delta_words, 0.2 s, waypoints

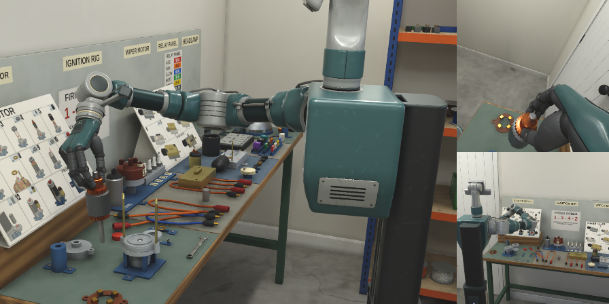R -281 409 1132, 30 94 -16, -43 -2 -90, 21, tips 17 28 124, 23 65 126, 6 63 125, -10 43 56, -22 42 51. Base. Camera 656, 1 28 96, 100 -4 0

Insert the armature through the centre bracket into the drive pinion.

R right 20 up 3 near 8 ccw 10 close 15t505533486i498479492m500490496r500500500l500500500 B500500500
